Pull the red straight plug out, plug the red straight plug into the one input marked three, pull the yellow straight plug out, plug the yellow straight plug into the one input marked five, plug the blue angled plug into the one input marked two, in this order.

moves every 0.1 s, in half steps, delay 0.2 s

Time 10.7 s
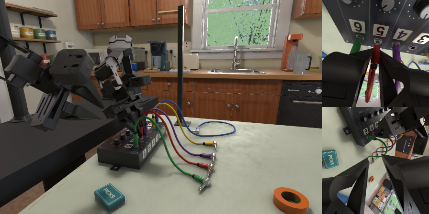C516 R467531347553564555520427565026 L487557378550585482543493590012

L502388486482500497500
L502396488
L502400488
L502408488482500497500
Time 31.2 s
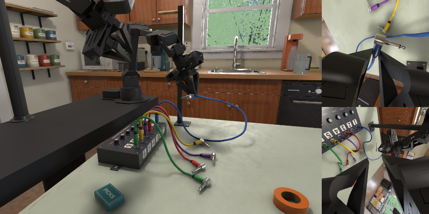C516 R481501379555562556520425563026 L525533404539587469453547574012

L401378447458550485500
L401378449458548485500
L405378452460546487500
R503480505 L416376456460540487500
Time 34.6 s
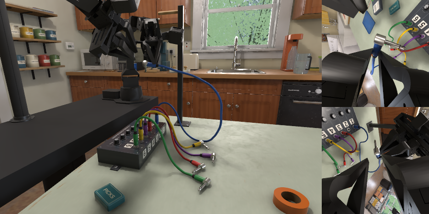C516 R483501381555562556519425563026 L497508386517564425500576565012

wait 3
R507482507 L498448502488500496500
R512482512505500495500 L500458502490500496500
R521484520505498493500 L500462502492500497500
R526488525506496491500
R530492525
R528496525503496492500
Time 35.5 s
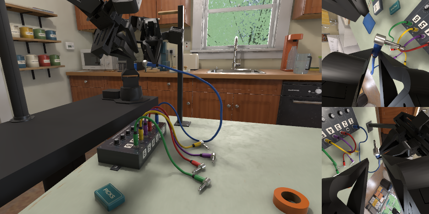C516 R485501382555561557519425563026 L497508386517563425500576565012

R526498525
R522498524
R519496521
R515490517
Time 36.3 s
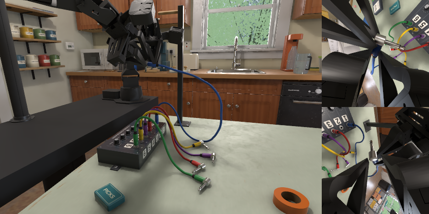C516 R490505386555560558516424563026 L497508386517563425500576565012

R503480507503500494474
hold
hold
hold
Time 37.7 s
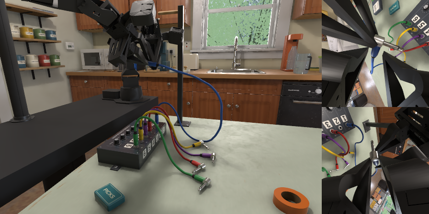C516 R490505387555559558516424562014 L496508388517564425499577564028

R505490509494502497500 L460434583485496508500
R505504517486502498500 L448440595484498510500
R506520525478502498500 L440446606487498508500
R508542536468504499500 L440454614489500504500
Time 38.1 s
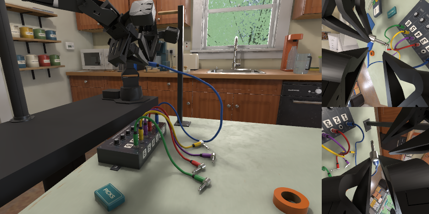C516 R491506387556561556517426565014 L491504398515562423494579562028

R511558544458504497500 L448460619494500501500
R511572555450506498500 L458462621497502495500
R512582559442508496500 L468464618500502490500
R511584559440510496500 L476466606502504486500
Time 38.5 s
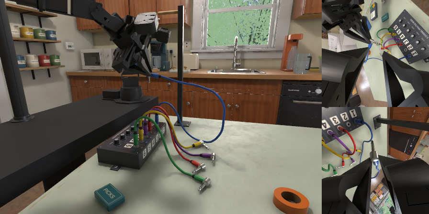C516 R492517393556573540521441578014 L483502415514561422492579561028

R511582555440510494500 L485468589503504484500
R509572546446510493500 L491472567502502486500
R508562538453508492500 L496474548500502488500
R506548527461508493500 L497478530
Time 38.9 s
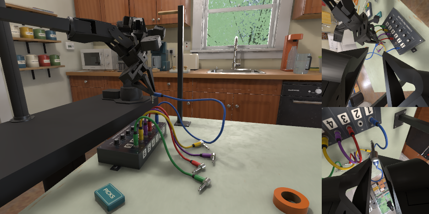C516 R493533400557581511526469591014 L480500429516563424498577564028

R507536519469508493500
R506524511477508494500
R507514507481506493500
R507506505485504493500
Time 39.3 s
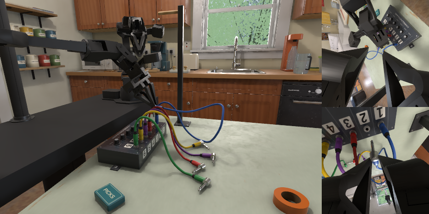C516 R494543403559581492530488595014 L480500432517564425500576565028

R508500503489504494500
R508494503
R505488505497502493500
R505484505
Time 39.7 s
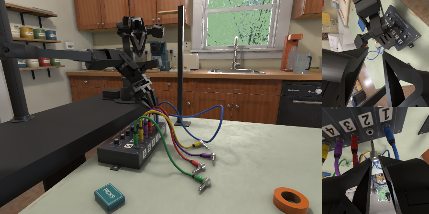C516 R495547403559579484532495595014 L480500432517564425500576565028

hold
R503478507501500496500
hold
hold
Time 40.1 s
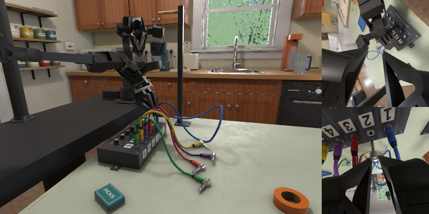C516 R495548403559579483532496595014 L480500432517564425500576565028

R494462511507496497500
R487450516512494498500
R487448516
R494436513
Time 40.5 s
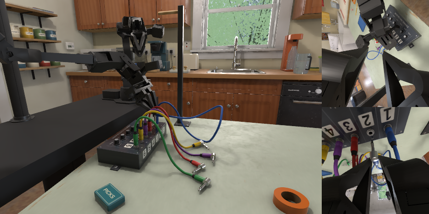C516 R494549403558579483532497595014 L480500432517564425500576565028

R500428510512496492500
hold
hold
hold
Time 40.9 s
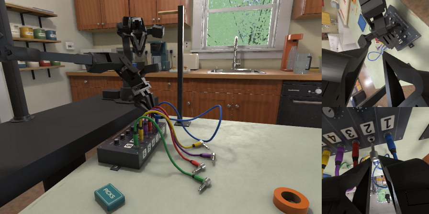C516 R493550404557581485530496595014 L480500432517564425500576565028

hold
hold
hold
hold
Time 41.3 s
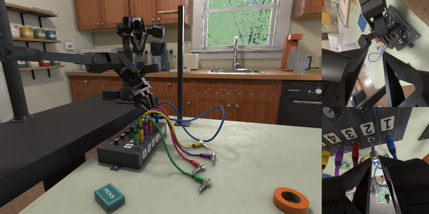C516 R493550404557581485530496595014 L480500432517564425500576565028

R503428505508500487500
R503430505509500485500
R503434505
R503446507508498487500
R502480502503498492500
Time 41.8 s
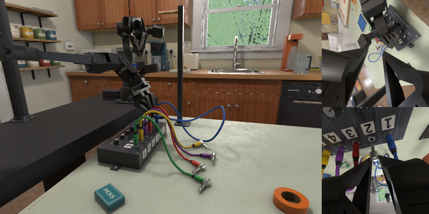C516 R493550404559580485531496595014 L480500432517564425500576565028

R500510500500498498500
R500522500500500500500
R498532500
R498530500498500502500
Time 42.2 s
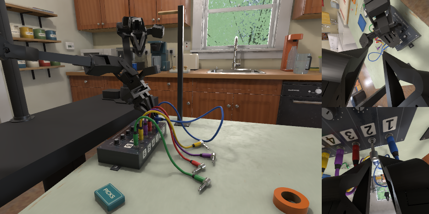C516 R493552404560579485530495595014 L480500432517564425500576565028

hold
hold
hold
hold
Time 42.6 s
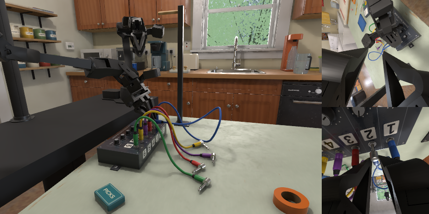C516 R493555404560579485530496595014 L480500432517564425500576565028

R496514499
R491540492497500506500
R486568488494502509500
R481588483492502513500
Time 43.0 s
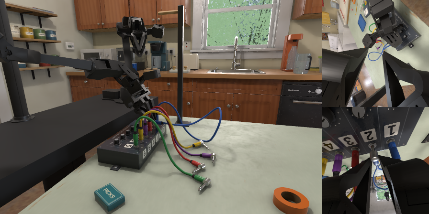C516 R493556404560579485530496595014 L480500432517564425500576565028

R477602480489502516500
R477600480489502516500
R479582482491502515500
R489526492497502506500
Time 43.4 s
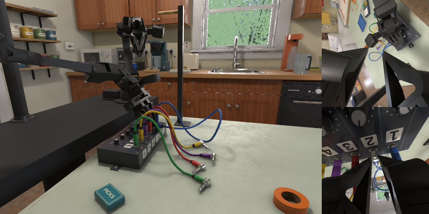C516 R493559404560579485530496595014 L480500432517564425500576565028

R500472502504500499500
R504460503505500497500
R504458503
hold
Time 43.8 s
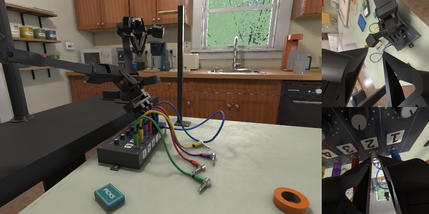C516 R493559404560579485530495595014 L480500432517564425500576565028

hold
hold
hold
R504458503505500495512
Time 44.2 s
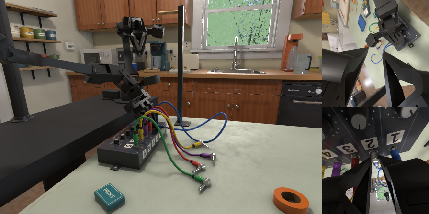C516 R493559404560579485530495595014 L480500432517564425500576565028

hold
hold
R501442506
R495420507508500491500
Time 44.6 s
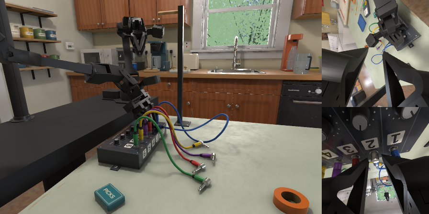C516 R493559404560579485530496595026 L480500432517564425500576565028

R480400511
R467380515
R452360518510500491500
R440346520
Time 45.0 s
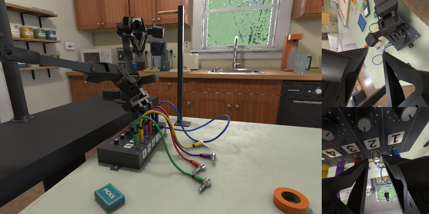C516 R490556404560579485530496595026 L480500432517564425500576565028

R434330521512500492500
R431316525
R438324522514500490500
R448346518
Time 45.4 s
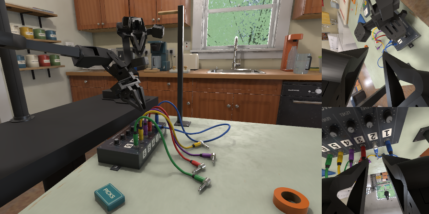C516 R481540407560579485530495595026 L480500432517564425500576565028

R464374512
hold
hold
hold
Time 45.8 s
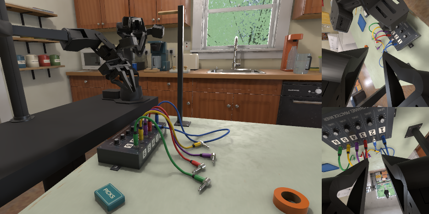C516 R474529409561578486530494595026 L480500432517564425500576565028

hold
hold
hold
hold
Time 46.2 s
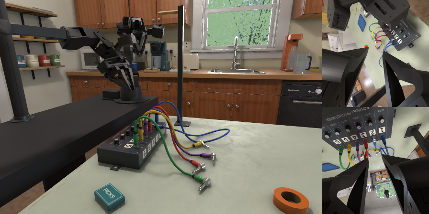C516 R474529409561578486530494595026 L480500432517564425500576565028

hold
hold
hold
hold
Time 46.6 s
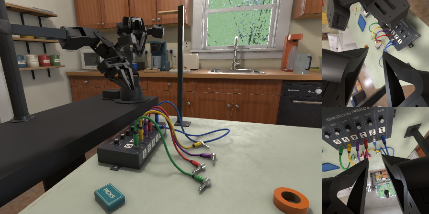C516 R474529409561578486530494595026 L480500432517564425500576565028

done
